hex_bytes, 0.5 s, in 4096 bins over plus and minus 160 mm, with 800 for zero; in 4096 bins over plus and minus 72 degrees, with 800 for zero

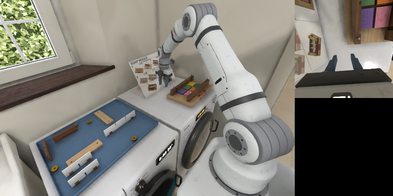R 83 446 858, -3 100 3, 73 4 -68, 44. Base. Camera 1424, -4 54 84, 100 7 0

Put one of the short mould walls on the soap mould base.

23A64F82C8308038019A6800800800
